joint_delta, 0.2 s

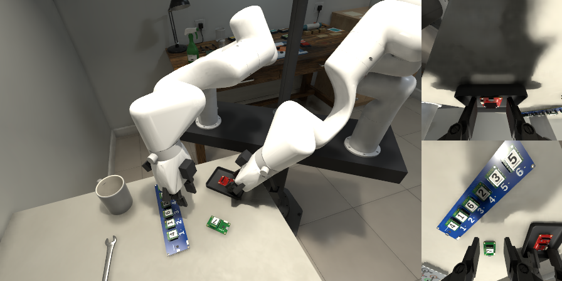R joints -102 -61 89 109 72 85 67, 570 -194 87, 2 17 -98, -99 12 0, 39. L joints 21 22 21 120 48 30 79, 447 -83 34, -9 -56 -82, 99 -16 0, 47. Camera 880 31 586, -70 -30 -65, -35 94 -7

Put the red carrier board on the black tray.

L501488497500493510511500
